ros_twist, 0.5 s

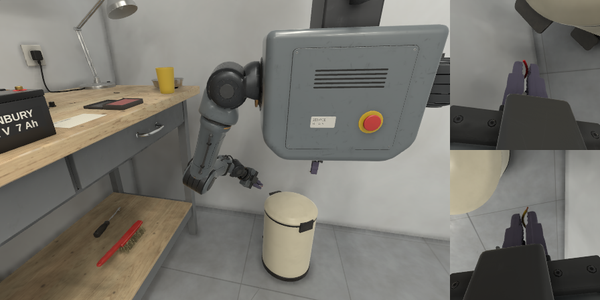R 500 -144 488, 6 2 -100, 99 -16 6, 9. L 504 128 393, 42 -57 -70, -58 42 -69, 9. Base. Camera -579 200 1052, 92 9 -39, 9 -100 -3

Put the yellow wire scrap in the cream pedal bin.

right_twist: {linear: {x: 0.000, y: 0.000, z: 0.000}, angular: {x: 0.00, y: 0.00, z: 0.00}}
right_gripper: {position: 0.008}
left_twist: {linear: {x: -0.001, y: -0.003, z: -0.116}, angular: {x: -0.06, y: -0.38, z: -0.58}}
left_gripper: {position: 0.008}
cmd_vel: {linear: {x: 0.000, y: 0.000}, angular: {z: 0.000}}
